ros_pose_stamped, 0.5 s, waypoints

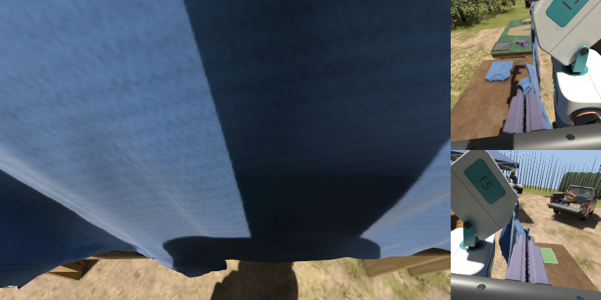R 238 -256 1478, 13 98 -14, 99 -13 0, 3. L 232 256 1459, 13 -88 -46, -99 -15 1, 3. Base. Head 0 49. Camera 148 0 1363, 66 0 -75, 0 -100 0
right_pose: {position: {x: 0.2377, y: -0.2555, z: 1.4778}, orientation: {x: -0.567, y: -0.498, z: -0.493, w: 0.433}}
right_gripper: {position: 0.0028}
left_pose: {position: {x: 0.2316, y: 0.2559, z: 1.4588}, orientation: {x: 0.650, y: -0.556, z: 0.392, w: 0.339}}
left_gripper: {position: 0.0027}
base: {forward: 0.0000, left: 0.0000, turn_left: 0.000}
head: {pan: 0.000, tilt: 0.850}

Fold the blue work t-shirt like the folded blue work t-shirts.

right_pose: {position: {x: 0.2438, y: -0.2473, z: 1.3964}, orientation: {x: -0.584, y: -0.501, z: -0.484, w: 0.416}}
right_gripper: {position: 0.0000}
left_pose: {position: {x: 0.2368, y: 0.2647, z: 1.3709}, orientation: {x: 0.670, y: -0.562, z: 0.370, w: 0.313}}
left_gripper: {position: 0.0000}
